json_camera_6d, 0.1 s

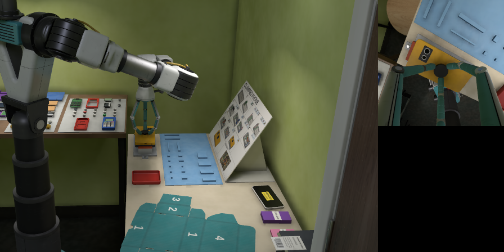R -185 22 1978, -4 92 39, 8 39 -91, 30, tips 0 -21 199, 18 10 199, -19 11 199. Base. Camera 1677, 4 -92 -39
{"arm": {"position": [-0.185, 0.022, 1.978], "rotation": [0.996, 0.005, 0.094, 0.084, 0.395, -0.915], "gripper": 0.030, "thumb": [0.000, -0.021, 0.199], "index": [0.018, 0.010, 0.199], "middle": [-0.019, 0.011, 0.199]}, "base": [0.000, 0.000, 0.000]}

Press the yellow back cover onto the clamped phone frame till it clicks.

{"arm": {"position": [-0.186, 0.025, 1.979], "rotation": [0.996, 0.004, 0.094, 0.085, 0.395, -0.915], "gripper": 0.016, "thumb": [0.000, -0.010, 0.195], "index": [0.004, 0.002, 0.194], "middle": [-0.003, 0.001, 0.193]}, "base": [0.000, 0.000, 0.000]}
